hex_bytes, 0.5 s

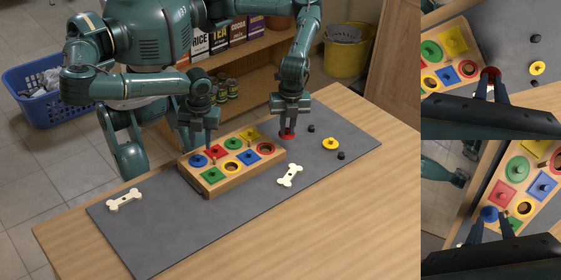R -44 969 1123, 0 100 1, 98 0 -20, 33. L 207 969 1179, 0 100 0, 100 0 4, 15. Base. Camera 1073, -1 65 76, 100 2 0

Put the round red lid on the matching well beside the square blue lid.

3C13C47D280E7ECC99B3F7675658B7800800800F42800800800
